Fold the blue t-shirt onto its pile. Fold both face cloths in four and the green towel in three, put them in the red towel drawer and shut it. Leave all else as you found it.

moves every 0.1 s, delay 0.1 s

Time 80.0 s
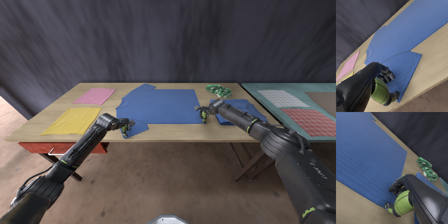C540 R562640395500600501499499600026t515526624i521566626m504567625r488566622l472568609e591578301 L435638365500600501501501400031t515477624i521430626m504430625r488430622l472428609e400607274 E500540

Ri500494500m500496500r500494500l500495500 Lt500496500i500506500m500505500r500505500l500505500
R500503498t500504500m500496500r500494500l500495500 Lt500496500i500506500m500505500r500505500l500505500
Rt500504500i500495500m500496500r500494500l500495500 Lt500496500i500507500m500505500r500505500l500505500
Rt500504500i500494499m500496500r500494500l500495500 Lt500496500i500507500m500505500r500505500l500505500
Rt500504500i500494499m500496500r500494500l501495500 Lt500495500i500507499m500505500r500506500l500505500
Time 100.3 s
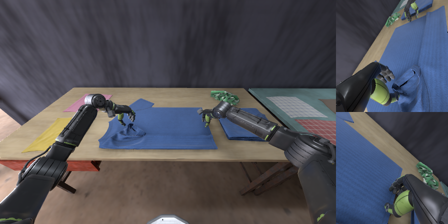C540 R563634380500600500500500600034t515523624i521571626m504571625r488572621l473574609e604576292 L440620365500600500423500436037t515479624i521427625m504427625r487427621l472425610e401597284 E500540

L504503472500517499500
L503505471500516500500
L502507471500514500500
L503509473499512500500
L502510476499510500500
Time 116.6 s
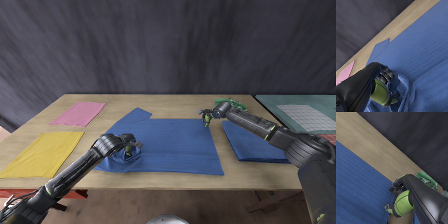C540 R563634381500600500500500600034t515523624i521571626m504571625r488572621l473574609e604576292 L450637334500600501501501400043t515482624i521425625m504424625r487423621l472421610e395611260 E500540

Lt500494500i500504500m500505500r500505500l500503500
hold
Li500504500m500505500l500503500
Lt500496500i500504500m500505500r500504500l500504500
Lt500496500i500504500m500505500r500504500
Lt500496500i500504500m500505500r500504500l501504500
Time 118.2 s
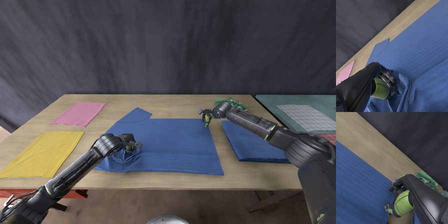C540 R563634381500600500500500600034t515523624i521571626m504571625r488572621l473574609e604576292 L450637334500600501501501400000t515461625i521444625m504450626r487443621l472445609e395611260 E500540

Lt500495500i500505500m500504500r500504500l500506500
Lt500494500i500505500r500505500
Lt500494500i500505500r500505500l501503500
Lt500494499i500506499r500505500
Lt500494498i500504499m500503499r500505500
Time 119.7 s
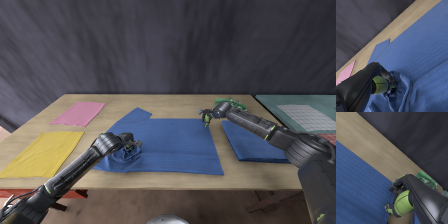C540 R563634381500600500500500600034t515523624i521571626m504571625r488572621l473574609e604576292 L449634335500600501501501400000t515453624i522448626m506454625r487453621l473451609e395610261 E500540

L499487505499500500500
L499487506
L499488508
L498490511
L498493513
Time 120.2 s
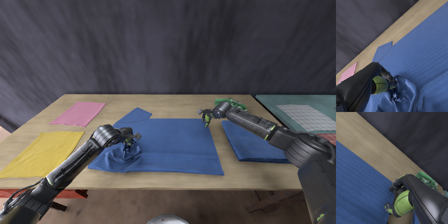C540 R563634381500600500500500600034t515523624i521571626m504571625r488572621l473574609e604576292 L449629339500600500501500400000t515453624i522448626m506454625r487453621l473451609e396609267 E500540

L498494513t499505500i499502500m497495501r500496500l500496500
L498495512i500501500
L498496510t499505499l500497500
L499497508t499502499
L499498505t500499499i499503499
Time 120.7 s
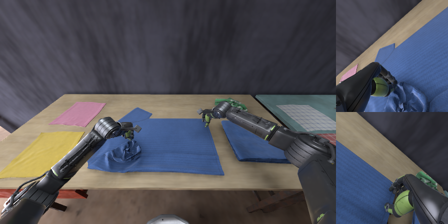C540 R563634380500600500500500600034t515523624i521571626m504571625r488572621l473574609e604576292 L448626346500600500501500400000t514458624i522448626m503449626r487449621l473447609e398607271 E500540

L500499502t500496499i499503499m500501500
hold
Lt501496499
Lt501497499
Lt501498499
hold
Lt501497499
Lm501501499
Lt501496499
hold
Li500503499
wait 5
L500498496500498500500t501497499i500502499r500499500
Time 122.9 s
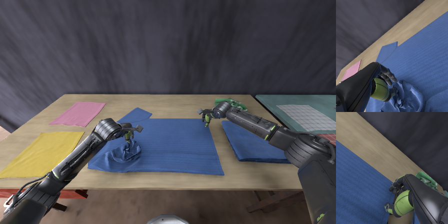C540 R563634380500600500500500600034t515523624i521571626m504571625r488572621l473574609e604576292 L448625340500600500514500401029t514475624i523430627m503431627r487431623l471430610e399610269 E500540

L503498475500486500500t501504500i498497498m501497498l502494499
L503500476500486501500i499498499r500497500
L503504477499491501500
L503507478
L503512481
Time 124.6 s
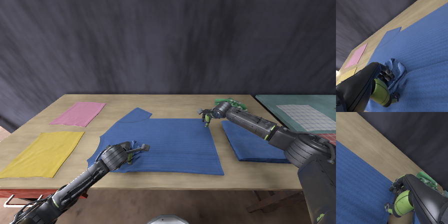C540 R563634381500600500500500600034t515523624i521571626m504571625r488572621l473574609e604577292 L451637322500600500534500406040t515481624i521426625m504426625r488426622l473424609e401617258 E500540

Lt500495500i500504500m500504500r500505500l500506500
Lt500497500i500504500m500504500r500505500l500505500
Lt500497500i500504500m500504500r500505500l500505500
Lt500497500i500504500m500504500r500505500l500505500
Lt500497500i500504500m500504500r500505500l500505500
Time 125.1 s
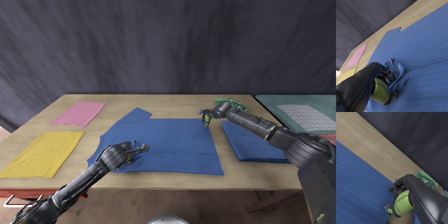C540 R563634381500600500500500600034t515523624i521571626m504571625r488572621l473574609e604577292 L451637322500600500534500406026t515474624i521433625m504433625r488435622l473434609e401617258 E500540

Lt500497500i500504500m500504500r500505500l500505500
Lt500497500i500505500m500504500r500505500l500504500
Lt500502500i500505500m500504500r500505500l500504500
Li500505500m500504500r500505500l500504500
Li500505500m500504500r500505500l500504500
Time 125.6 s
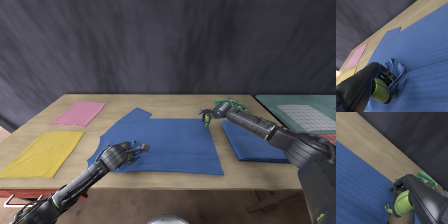C540 R563634381500600500500500600034t515523624i521571626m504571625r488572621l473574609e604577292 L451637322500600500534500406019t515474624i521440625m504440625r488443622l472441609e401617258 E500540

Li500505500m500504500r500505500l500504500
Li500505500m500505500r500505500l500505500
Li500505500m500505500r500505500l500505500
Li500505500m500505500r500505500l500505500
Li500506499m500505500r500505500l500505500
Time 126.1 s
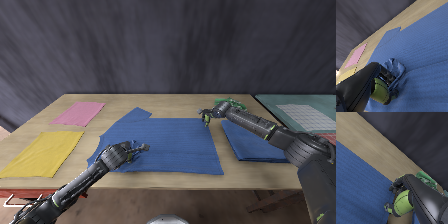C540 R563634381500600500500500600034t515523624i521571626m504571625r488572621l473574609e604576292 L451637322500600500534500406013t515475624i521447626m504446625r488450622l472447609e401617258 E500540

Li500506499m500505500
Li500505499m500505500
Lt500494500i500501500m500501500
Lt501480496i499507497m500503498
Lt503469490i498513494m500507496
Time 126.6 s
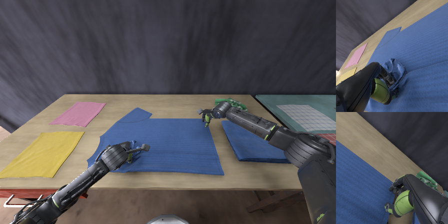C540 R563634381500600500500500600034t515523624i521571626m504571625r488572621l473574609e604576292 L451637322500600500534500406001t515468624i521453624m504452625r488453622l472451609e401617258 E500540

Lt504467486i498516492m501509495
Li497517491
Li497518491m501509496
Lt503470486i497519491
Lt503469486
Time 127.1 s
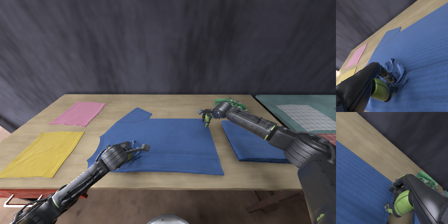C540 R563634381500600500500500600034t515523624i521571626m504571625r488572621l473574609e604577292 L451637322500600500534500406000t516466624i522453625m508452625r488453622l472451609e401617258 E500540

Lm497510495
Lt503468485
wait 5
L499497500
L499495501
L499492502
L500490503
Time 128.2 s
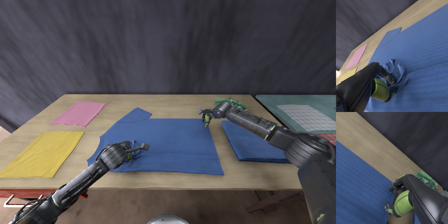C540 R563634381500600500500500600034t515523624i521571626m504571625r488572621l473574609e604577292 L451635323500600500534500406000t516466624i522453625m508453625r488453622l472451609e401616259 E500540

L500489505
L499489507
L498491509
L498493510
L498494511e500495510
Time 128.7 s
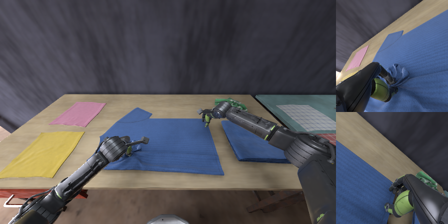C540 R563634381500600500500500600034t515523624i521571626m504571625r488572621l473574609e604577292 L450630327500600500534500406000t516466624i522453625m508453625r488453622l472451609e402615264 E500540

L498495512
L498496513
L498496513
L498497512
L498497510
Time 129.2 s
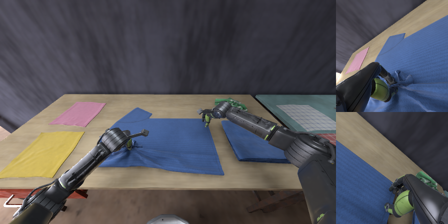C540 R563634381500600500500500600034t515523624i521571626m504571625r488572621l473574609e604576292 L449628335500600500534500406000t516466624i522453625m508453625r488453622l472451609e403613268 E500540

L499497507
L499498504
hold
L500499500
hold
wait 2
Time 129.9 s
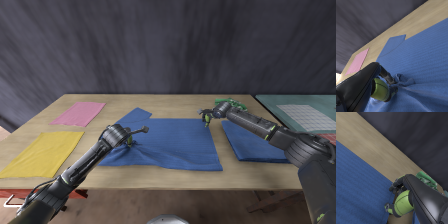C540 R563634380500600500500500600034t515523624i521571626m504571625r488572621l473574609e604576292 L449628337500600500534500406000t516466624i522453625m508453625r488453622l472451609e404613270 E500540

hold
L499497497
L499494496
L500492494
L500490493
L500488492
L500486490
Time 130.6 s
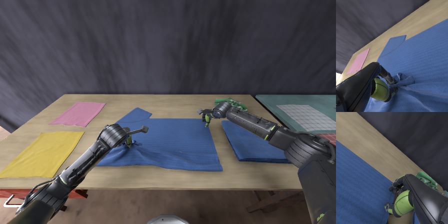C540 R563634380500600500500500600034t515523624i521571626m504571625r488572621l473574609e604576292 L449625335500600500534500406000t516466624i522453625m508453625r488453622l472451609e403612270 E500540

L500488488
L500491487
L500495485
L500498484
L499500483
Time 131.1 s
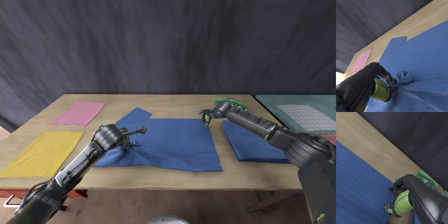C540 R563634380500600500500500600034t515523624i521571626m504571625r488572621l473574609e604576292 L449620328500600500534500406000t516466624i522453625m508453625r488453622l472451609e402612269 E500540

L500501483
L500502483e494499494
L500503484e491496494
L499505485e492498492
L499507486e495501489
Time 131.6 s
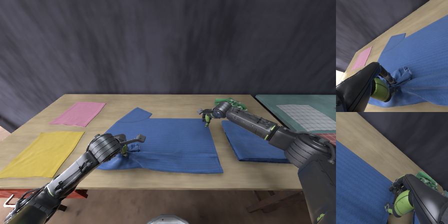C540 R563634381500600500500500600034t515523624i521571626m504571625r488572621l473574609e604576292 L449622319500600500534500406000t516466624i522453625m508453625r488453622l472451609e399612264 E500540

L500510487e496502489
L500511489e496502488
L500513492500499500500e496502488
L500513494e497502489
L500512496
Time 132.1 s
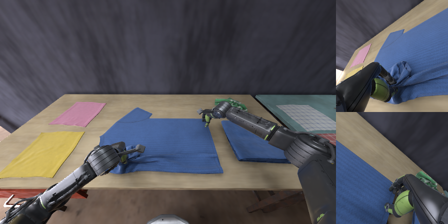C540 R563634381500600500500500600034t515523624i521571626m504571625r488572621l473574609e604577292 L449629314500600500535500406000t516466624i522453625m508453625r488453622l472451609e396614258 E500540

L500511498
L500509499
L499506499
hold
L500500499
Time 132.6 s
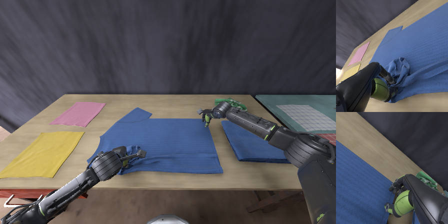C540 R563634381500600500500500600034t515523624i521571626m504571625r488572621l473574609e604577292 L449634313500600500535500406000t516466624i522453625m508453625r488453622l472451609e396614255 E500540

hold
L500499499
hold
L500499501
L499499503
L499500506
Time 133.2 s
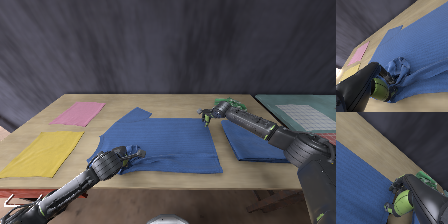C540 R563634381500600500500500600034t515523624i521571626m504571625r488572621l473574609e604577292 L449634314500600500535500406000t516466624i522453625m508453625r488453622l472451609e396614255 E500540

L499500507
L499500508
L499500508500501500500
L499500506
L499500504
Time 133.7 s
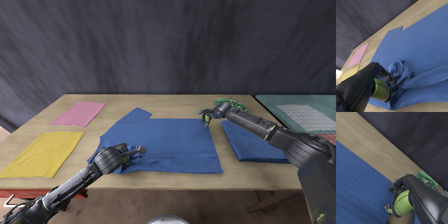C540 R563634381500600500500500600034t515523624i521571626m504571625r488572621l473574609e604577292 L448634318500600500534500406000t516466624i522453625m508453625r488453622l472451609e396614257 E500540

hold
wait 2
Lt503468486
Lt502473489i498514493m497507496r499497500l500497501
Lt500490497i499497500m497495499r499489501l498489502
Lt499509500i500482501m498481500r499481501l499478501
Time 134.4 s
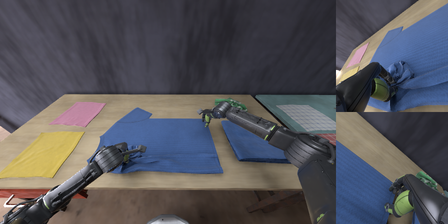C540 R563634381500600500500500600034t515523624i521571626m504571625r488572621l473574609e604577292 L448634319500600500534500406000t515464623i520450625m505451625r487449622l471447610e396614257 E500540

Lt500516501i501479501m499477500r500481500l501478499
Lt500518502i500482500m499482500r501488499
Lt500509501i500489499m500490500r501491499
Lm500496500
Li500498500m500499500l500499500
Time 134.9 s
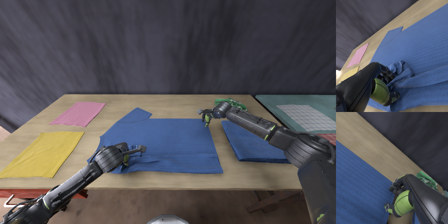C540 R563634381500600500500500600034t515523624i521571626m504571625r488572621l473574609e604577292 L448634319500600500534500406038t515480625i521427625m504427625r488428622l472425609e396614257 E500540

hold
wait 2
L500494499
L500488499
L500483500
L499480502
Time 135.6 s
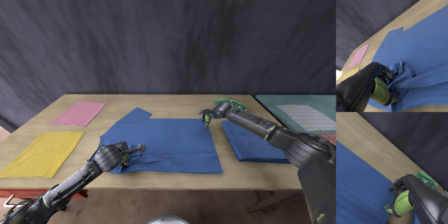C540 R563634381500600500500500600034t515523624i521571626m504571625r488572621l473574609e604577292 L448630319500600500534500406038t515480625i521427625m504427625r488427622l472424609e397613259 E500540

L495478507501502500500
L491479512501505500500
L487484517500509500500
L484489521500512500500
L482491524500513500500
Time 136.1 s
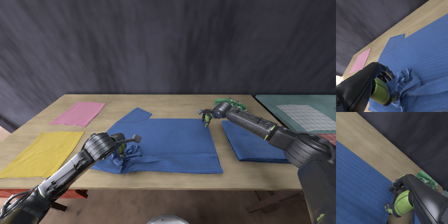C540 R563634381500600500500500600034t515523624i521571626m504571625r488572621l473574609e604577292 L444621326500600500525500403038t515480625i521427625m504427625r488427622l472424609e393607263 E500540

L482492525501513499500
L484493523501511499500
L486494519501509500500
L490496514501507500500e493490502
L493497509501505500500
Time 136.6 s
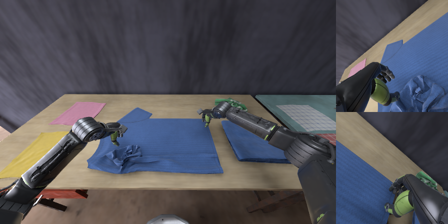C540 R563634380500600500500500600034t515523624i521571626m504571625r488572621l473574609e604577292 L436618338500600500504500400038t515480625i521427625m504427625r488427622l472424609e387601263 E500540

L496498504
hold
L500499500500500500500
hold
L500499499
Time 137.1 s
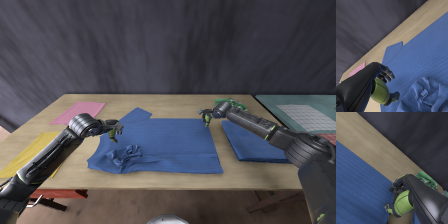C540 R563634381500600500500500600034t515523624i521571626m504571625r488572621l473574609e604576292 L434618340500600500501500400038t515480625i521427625m504427625r488427622l472424609e386600263 E500540

hold
hold
L503501496t500496500i500502500r500504500l500504500
L507503493t501486497i500506499m500503499
L510506490t500495499i500502500m500501500
L513508488t501487497i500507499m500504499
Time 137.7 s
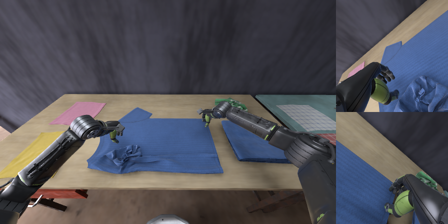C540 R563634380500600500500500600034t515523624i521571626m504571625r488572621l473574609e604576292 L437619338500600501501501400026t516471623i521431625m504429625r488430622l472428609e387601262 E500540

L516510485t500502501i501500500m500500501
L518511483t500494499i500505499m500502500
L517511484t499508502i500498501m500501501
L515509486
L511506489
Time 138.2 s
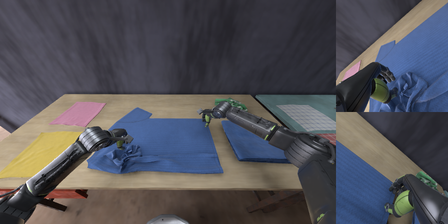C540 R563634381500600500500500600034t515523624i521571626m504571625r488572621l473574609e604576292 L446626329500600501501501400027t515474624i521432626m504431626r488431622l472428609e390606260 E500540

L507504492
hold
L501500498
hold
hold
L501501500
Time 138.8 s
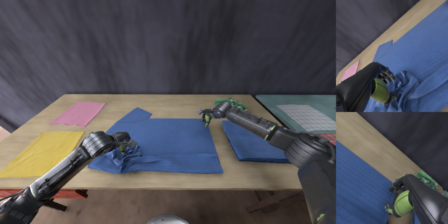C540 R563634381500600500500500600034t515523624i521571626m504571625r488572621l473574609e604576292 L447627328500600500501500400028t515475624i521432626m504431626r488431622l472428609e391607260 E500540

L502504500499500500500
L502507499
L502509499
L503512499
L503513499
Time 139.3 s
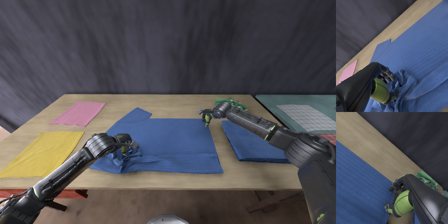C540 R563634381500600500500500600034t515523624i521571626m504571625r488572621l473574609e604576292 L449632328500600499501499400028t515475624i521432626m504431626r488431622l472428609e392609259 E500540

L501512499
L500510499
L500507499
L500505499
L500503499
